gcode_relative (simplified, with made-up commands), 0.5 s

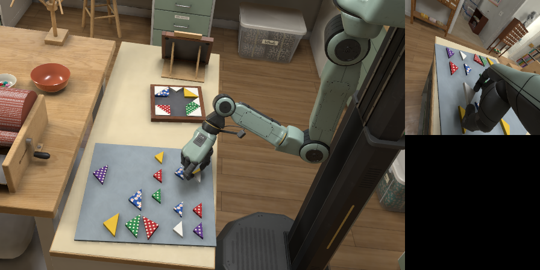R 433 62 54, 0 0 -100, 62 79 1, 22, tips 22 28 129, 22 84 130, 8 53 80, -13 50 71. Base. Camera 514 1056 1169, -6 -73 -68, -99 -4 13

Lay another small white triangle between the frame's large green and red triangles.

G91 G1 X26.2 Y-131.0 Z1.1 A-0.3 B0.1 C-31.0 S18.6
